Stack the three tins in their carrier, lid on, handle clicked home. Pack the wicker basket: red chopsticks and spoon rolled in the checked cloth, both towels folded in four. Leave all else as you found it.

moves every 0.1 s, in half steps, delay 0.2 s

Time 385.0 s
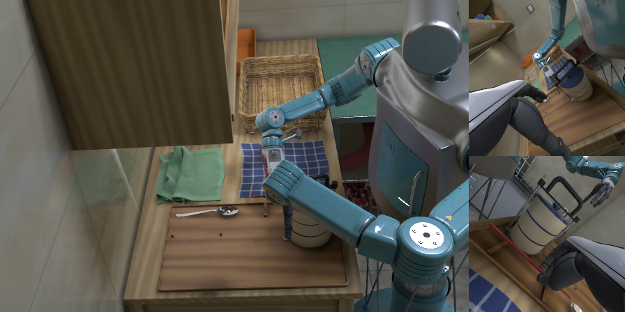C539 R514787564500597476500476403003t515537624i521555625m504555625e570747637 L512734489500600500515500401096t515512623i521396625m504394625e568693421

hold
hold
hold
hold
hold
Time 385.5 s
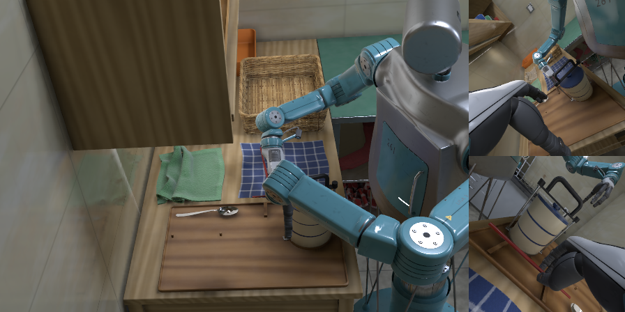C539 R514787564500597476500476403003t515537624i521555625m504555625e570747637 L512734489500600500515500401096t515512623i521396625m504394625e568693421

hold
hold
hold
hold
hold
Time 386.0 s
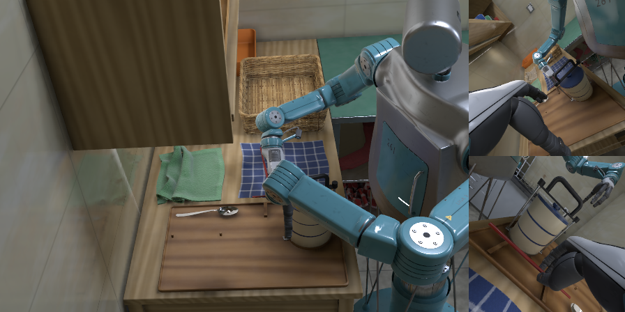C539 R514787564500597476500476403003t515537624i521555625m504555625e570747637 L512734489500600500515500401096t515512623i521396625m504394625e568693421

hold
R500496523502510499500
R502492545504520499500
R503488555504526499500e545482527
R502488553504526499500
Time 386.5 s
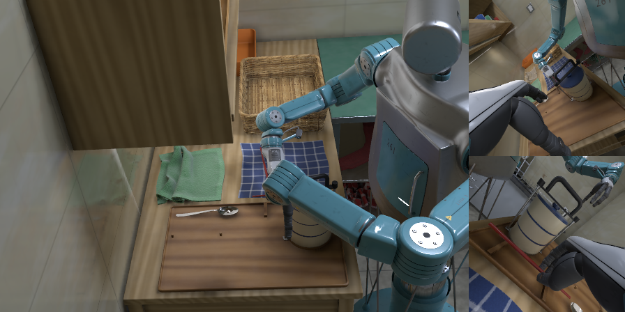C539 R514787567499597477495477403003t515537624i521555625m504555625e574745640 L512734488500600500515500401096t515512623i521396625m504394625e568693421

R502490551506526498500
R502490551506524498500
R502490553504524499500
R502492551504526501500
R500496546506530498500
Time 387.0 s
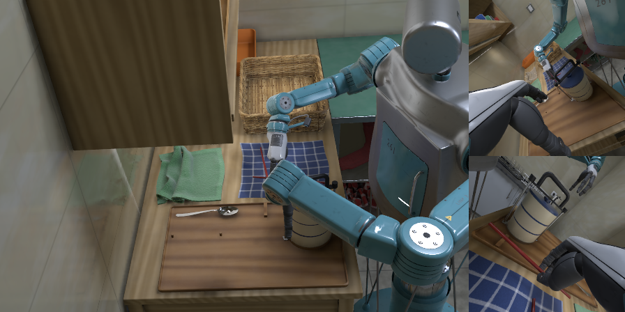C539 R515784581495598482472481406003t515537624i521555625m504555625e585741645 L512734489500600500515500401096t515512623i521396625m504394625e568693421

R497500542505536496500
R496504538505538495500
R498504538505538495500
R498504538503538497500
R498504538503538497500
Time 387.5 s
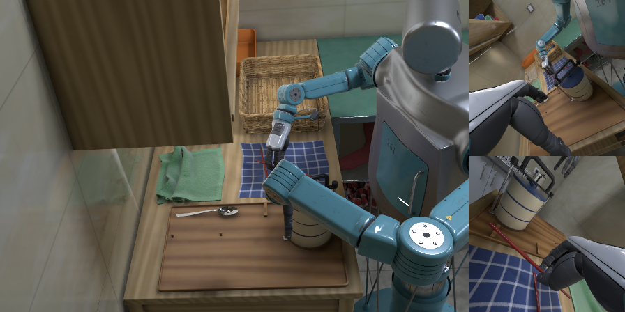C539 R514784593493599488445486418003t515537624i521555625m504555625e596740645 L512734489500600500515500401096t515512623i521396625m504394625e568693421

R496504537505536496500
R496504537505536496500
R496504538505538496500
R498504538505538496500
R498504538505538495500
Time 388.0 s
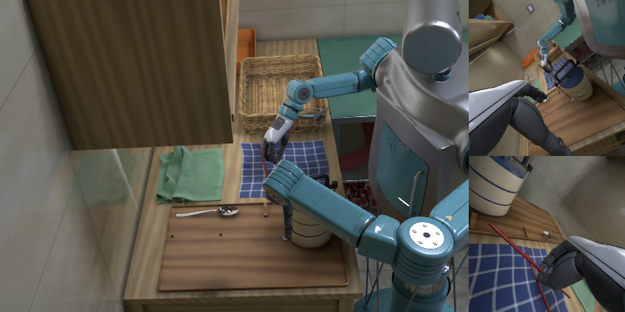C539 R513785603493600494420491441003t515537624i521555625m504555625e604742641 L512734489500600500515500401096t515512623i521396625m504394625e568693421

R496506537503538495500
R496512530503536497500
R496518524503532497500
R499522519501532496500e506530463
R497524519501532496500
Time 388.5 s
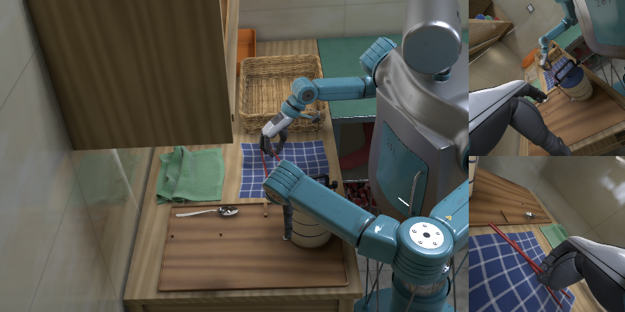C539 R513787613496600499404495472003t515537624i521555625m504555625e608747635 L512734489500600500515500401096t515512623i521396625m504394625e568693421

R497524519501532496500
R497522518501530496500
R499522511501520496500
R501518504
R501516502
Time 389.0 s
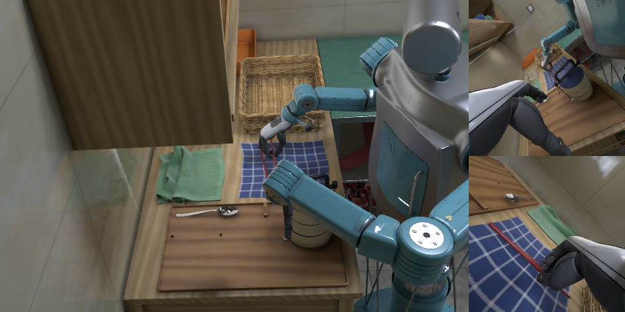C539 R512793618500600500400500500003t515537624i521555625m504555625e608754626 L512734489500600500515500401096t515512623i521396625m504394625e568693421

R500516500
R500518500
R500516500
R500510500
hold
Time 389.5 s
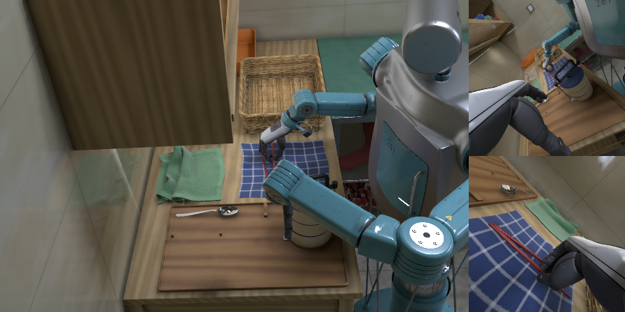C539 R512798618500600500400500501003t515537624i521555625m504555625e608755625 L512734489500600500515500401096t515512623i521396625m504394625e568693421

hold
hold
Rt500506498
Rt500502500i500499500m501501500
Rt500498500i500504500m500505500
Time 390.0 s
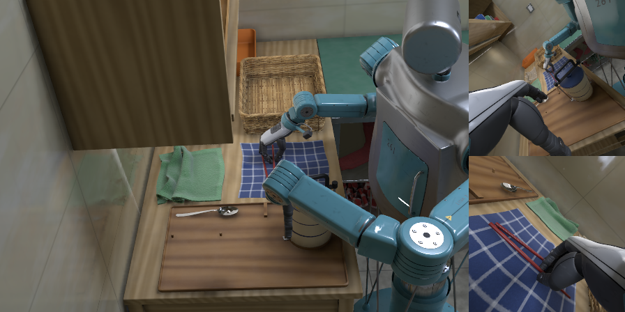C539 R512798618500600500400500501003t515537624i521555625m504555625e608755625 L512734489500600500515500401096t515512623i521396625m504394625e568693421

Rt500495500i500506500m500506500
Rt500495500i500507500m500505500
Ri500504501
Rt500499500
hold
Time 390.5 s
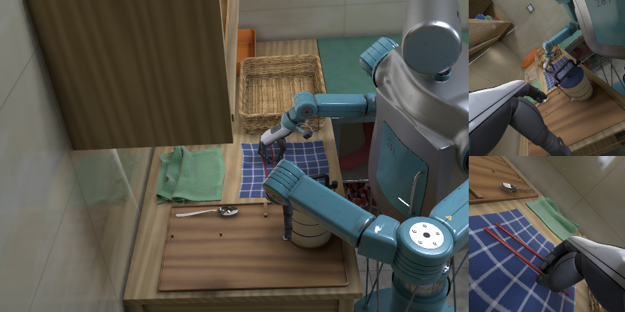C539 R512798618500600500400500501014t515532624i521561625m504561625e608755625 L512734489500600500515500401096t515512623i521396625m504394625e568693421

hold
hold
hold
hold
R500498500
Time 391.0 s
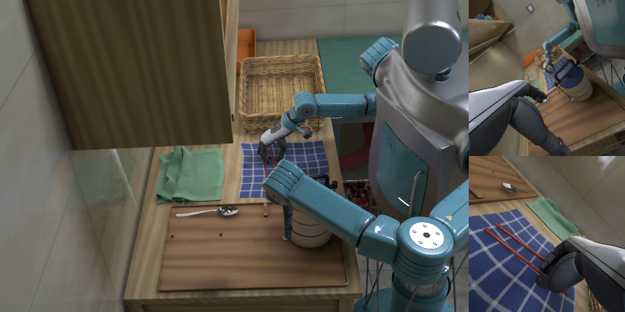C539 R512798618500600500400500501014t515532624i521561626m504562625e608755625 L512734489500600500515500401096t515512623i521396625m504394625e568693421

R500494500
R500488500
R500486500
R499476498
R500456500
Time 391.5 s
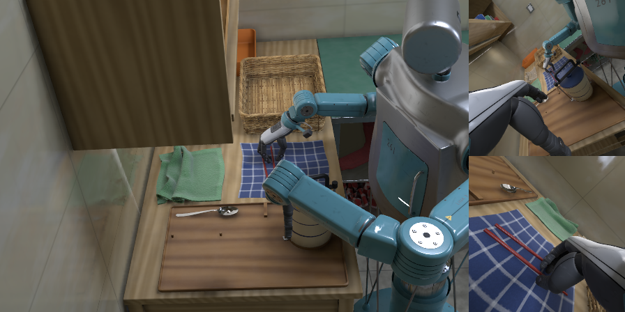C539 R512797618500600500400500501015t515532624i521562626m504562625e608754625 L512734489500600500515500401096t515512623i521396625m504394625e568693421

R500448500
R500468500
hold
hold
R498498499500498500500
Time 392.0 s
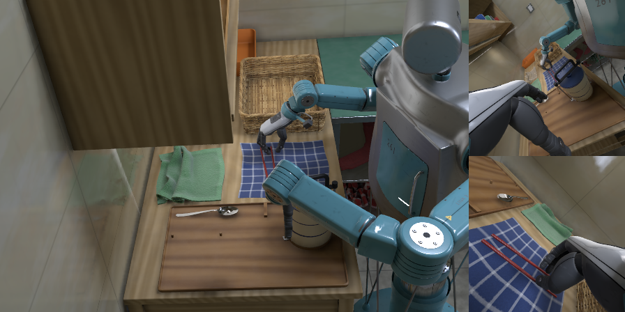C539 R512788618500600500400500501015t515532624i521562626m504562625e607753628 L512734489500600500515500401096t515512623i521396625m504394625e568693421

R486494487500488500500
R472490475500476500500
R464488469500470500500
R464486467500470500500
R466486466500470500500
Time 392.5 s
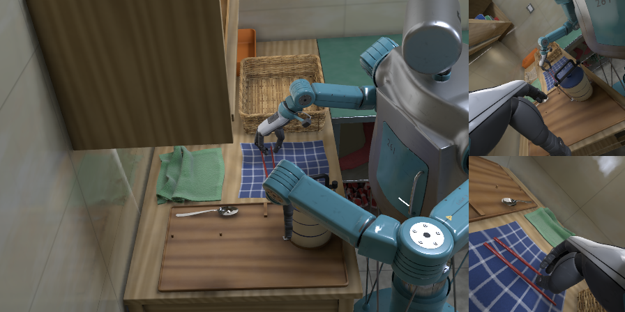C539 R509786614500600500401500489015t515532624i521562626m504562625e600752632 L512734489500600500515500401096t515512623i521396625m504394625e568693421

R466486468500468500500
R464486467498468501500
R464486467498470501500
R466486468500470500500
R466486468500470500500
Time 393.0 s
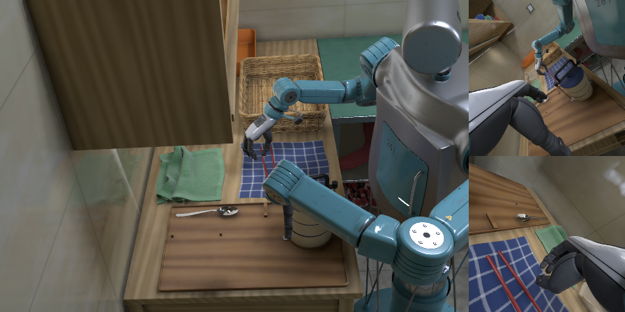C539 R499783606500600500408500462015t515532624i521562626m504562625e586749638 L512734489500600500515500401096t515512623i521396625m504394625e568693421

R466488468500470500500
R464488467498470501500t500497500i500503499m500503500
R462494461498468501500
R460500455500466500500
R459504451501464502500i500501500e435500475
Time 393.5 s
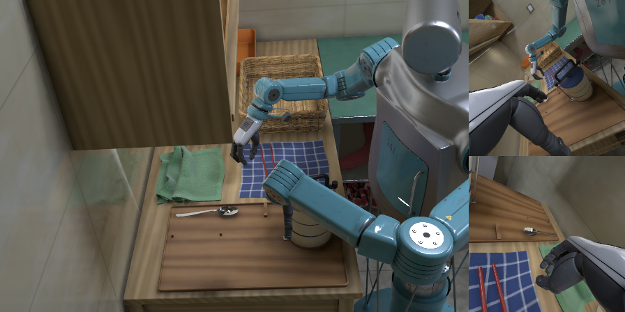C539 R490780597500600500422500437017t515531624i521563625m504563625e570745640 L512734489500600500515500401096t515512623i521396625m504394625e568693421

R461506449499464502500
R461506449498466501500
R459506451500466500500
R459506451500464500500
R461506449500464500500
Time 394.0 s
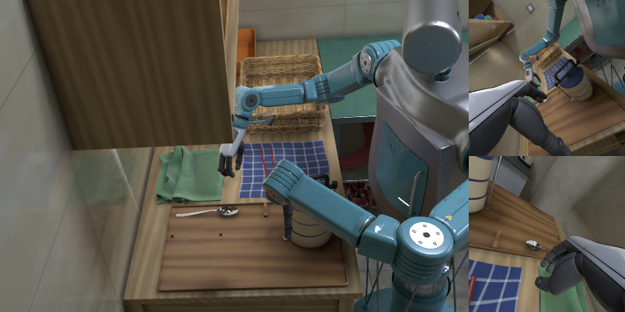C539 R479781584500600500446500416020t515529624i521565625m504565625e552744631 L512734489500600500515500401096t515512623i521396625m504394625e568693421

R461504449500466500500
R459504451500466500500
R459506451500464500500
R460508453500466500500
R468512461501474502500
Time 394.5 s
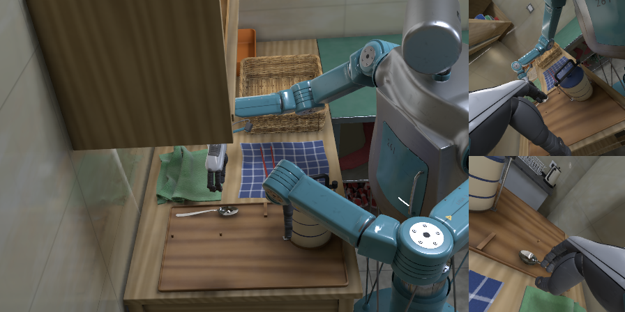C539 R468782571501600500476500403020t515529624i521565625m504565625e535741616 L512734489500600500515500401096t515512623i521396625m504394625e568693421

R477518471499484502500
R483524478500488500500
R484522482500490500500
R489514489
hold
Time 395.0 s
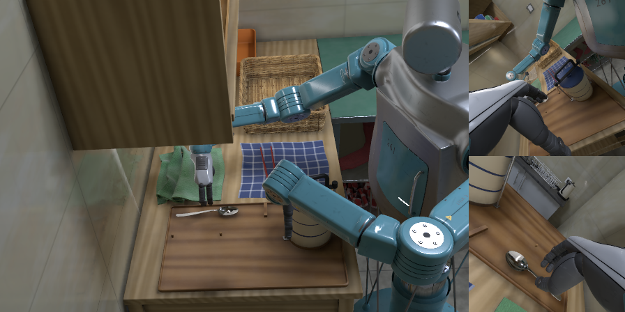C539 R461787562501600500496500400020t515529624i521565625m504565625e526737603 L512734489500600500515500401096t515512623i521396625m504394625e568693421

hold
R500500500
hold
hold
hold
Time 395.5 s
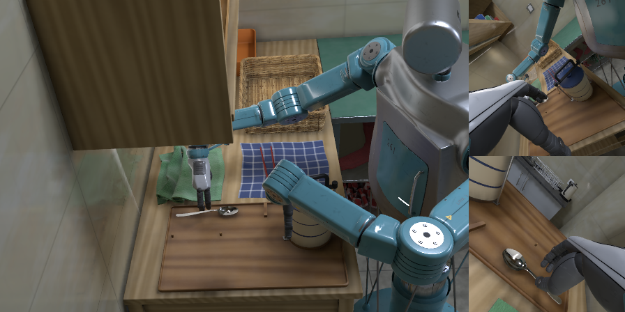C539 R460788561500600500497500400020t515529624i521565625m504565625e525736602 L512734489500600500515500401096t515512623i521396625m504394625e568693421

hold
hold
hold
hold
hold
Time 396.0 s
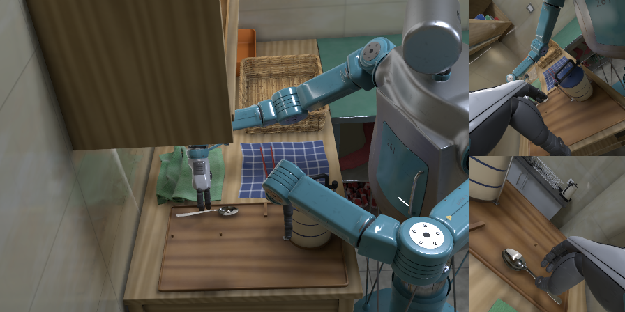C539 R460788561500600500497500400020t515529624i521565625m504565625e525736602 L512734489500600500515500401096t515512623i521396625m504394625e568693421

hold
hold
hold
hold
hold
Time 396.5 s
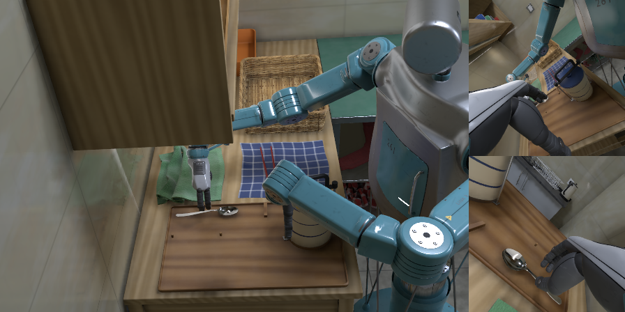C539 R460788561500600500497500400020t515529624i521565625m504565625e525736602 L512734489500600500515500401096t515512623i521396625m504394625e568693421

hold
hold
hold
hold
hold
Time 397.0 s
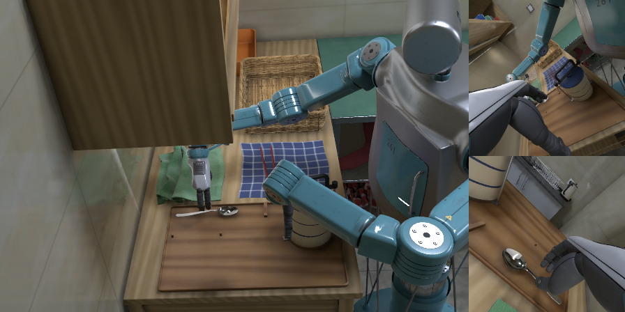C539 R460788561500600500497500400020t515529624i521565625m504565625e525736602 L512734489500600500515500401096t515512623i521396625m504394625e568693421

hold
hold
hold
hold
hold
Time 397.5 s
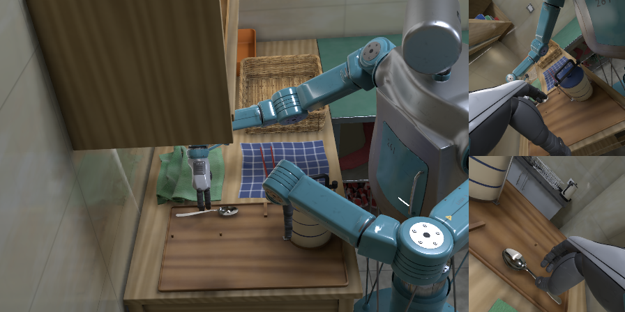C539 R460788561500600500497500400020t515529624i521565625m504565625e525736602 L512734489500600500515500401096t515512623i521396625m504394625e568693421

hold
hold
R502510499501500496500
R504520499500500492500
R505524496500500492500
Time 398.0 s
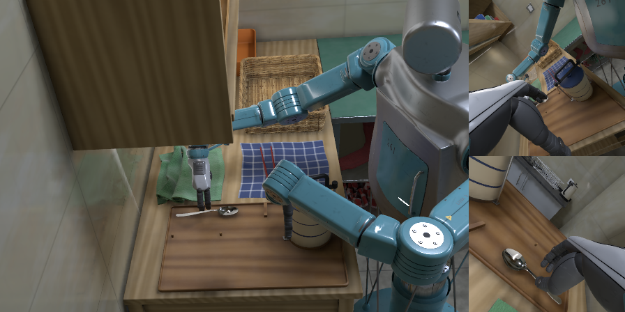C539 R460788561500600500497500400020t515529624i521565625m504565625e525736602 L512734489500600500515500401096t515512623i521396625m504394625e568693421

R503522497500500492500t500501500i500499500m500499500
R502518499t500502500
R502512499t500501500
R500510500t500502500
R500510500t500505499i500497499m500498499
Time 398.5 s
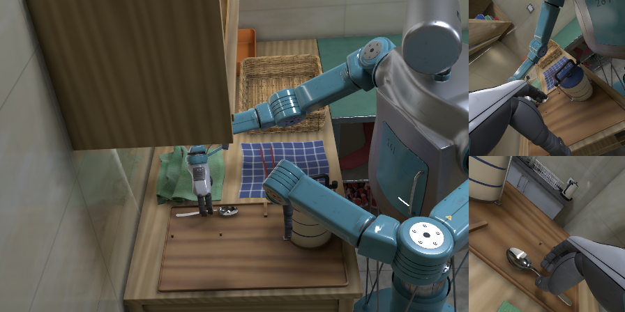C539 R461794560507600500497500400019t515530624i521564625m504564625e523735598 L512734489500600500515500401096t515512623i521396625m504394625e568693421

R500510500t500500501i500501500m500500501
R500508500t500503500i500498500m500499500
R500506500t500497501i500501501m500501501
hold
hold
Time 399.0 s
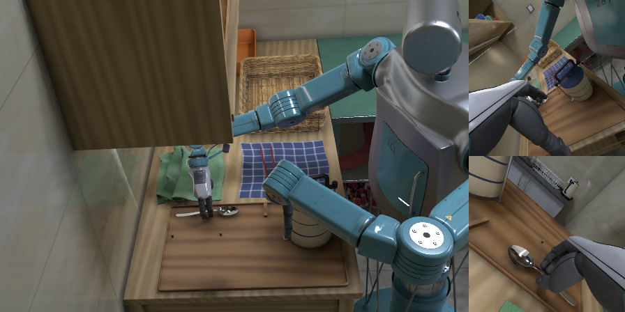C539 R462796560507600500497500400015t515533624i521563625m504563625e523735597 L512734489500600500515500401096t515512623i521396625m504394625e568693421

hold
Rt500505500i500496500m500495500
Ri500495500m500494500
Rt500506500i500495500m500494500
Rt500505500i500495500m500494500
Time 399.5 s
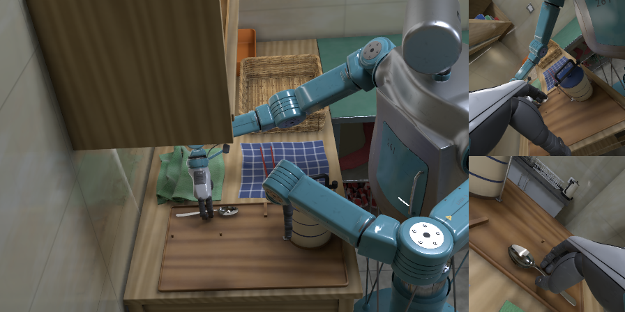C539 R462796560507600500497500400014t515533625i521562625m504561626e523735597 L512734489500600500515500401096t515512623i521396625m504394625e568693421

Rt500505500i500495500m500494500
Rt500505500i500494500m500494500
Rt500500499i500494500m500500499
Rt500505498i499497498m500498498
Rt501509497i499496497m500497498
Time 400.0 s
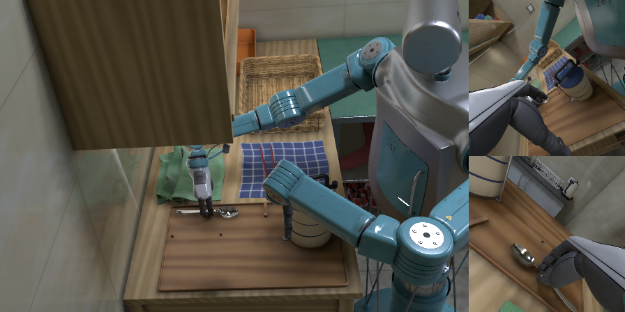C539 R462796560507600500497500400002t515538625i522555626m504554627e523735597 L512734489500600500515500401096t515512623i521396625m504394625e568693421

Rt501512496i499497497m500496498
Rt501509497i500497498
Rt501506498
Ri500496499
hold
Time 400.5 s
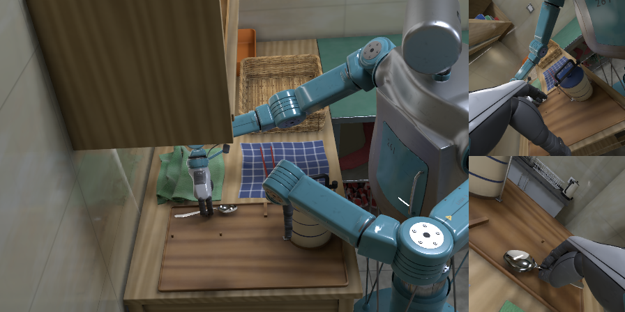C539 R462796560507600500497500400000t515543623i521553624m504551624e523735597 L512734489500600500515500401096t515512623i521396625m504394625e568693421

hold
hold
hold
hold
R500494500
